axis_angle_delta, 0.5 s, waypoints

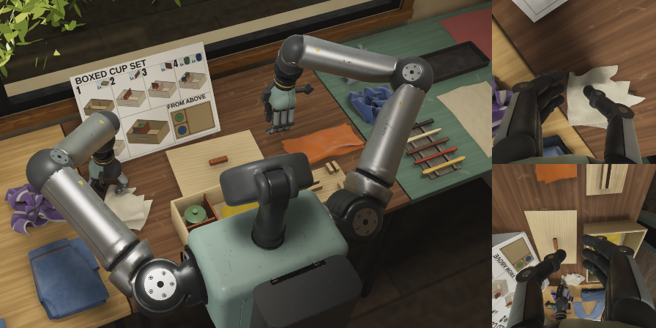R 501 -251 245, 0 14 -99, -100 -1 0, 24, tips 0 -22 145, 23 20 146, 0 20 146, -23 20 147. L 606 217 36, 2 1 -100, -49 -87 -2, 29, tips 0 24 145, 23 -22 147, 0 -22 147, -23 -22 147. Base. Camera -525 382 1554, 55 -30 -78, -42 -91 5

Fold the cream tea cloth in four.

right position: 0.0 0.0 0.0; gripper: 2.5; thumb: 0.0 -0.1 0.0; index: 0.0 0.0 0.0; middle: 0.0 0.1 0.0; ring: 0.0 0.0 0.0
left position: -0.1 0.0 -1.8; gripper: 2.9; thumb: 0.0 0.0 0.0; index: 0.0 0.0 0.0; middle: 0.0 0.0 0.0; ring: 0.0 0.0 0.0
base: 0.0 0.0 0.0
